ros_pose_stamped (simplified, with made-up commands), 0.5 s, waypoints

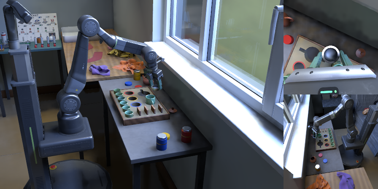R 586 13 852, 26 15 -95, 49 -87 0, 58. Base. Camera 5 -1598 1584, 26 87 -42, 96 -29 0
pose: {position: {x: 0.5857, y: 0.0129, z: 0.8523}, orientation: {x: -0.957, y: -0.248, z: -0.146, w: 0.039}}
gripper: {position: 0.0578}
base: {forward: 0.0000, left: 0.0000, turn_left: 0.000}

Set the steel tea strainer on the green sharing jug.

pose: {position: {x: 0.5273, y: -0.0451, z: 0.8505}, orientation: {x: -0.958, y: -0.244, z: -0.143, w: 0.035}}
gripper: {position: 0.0463}
base: {forward: 0.0000, left: 0.0001, turn_left: 0.000}
